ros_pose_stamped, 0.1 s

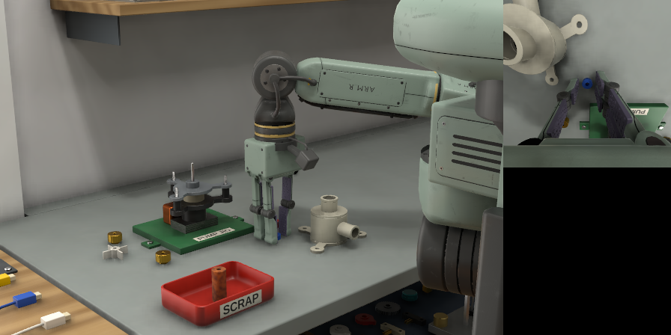R 643 -80 20, 0 0 -100, 0 100 0, 28. Camera -213 703 444, 73 -63 -27, -65 -76 -1
pose: {position: {x: 0.6433, y: -0.0799, z: 0.0200}, orientation: {x: 0.001, y: -1.000, z: 0.001, w: 0.001}}
gripper: {position: 0.0284}

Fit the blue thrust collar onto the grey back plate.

pose: {position: {x: 0.6433, y: -0.0799, z: 0.0206}, orientation: {x: 0.001, y: -1.000, z: 0.000, w: 0.001}}
gripper: {position: 0.0084}
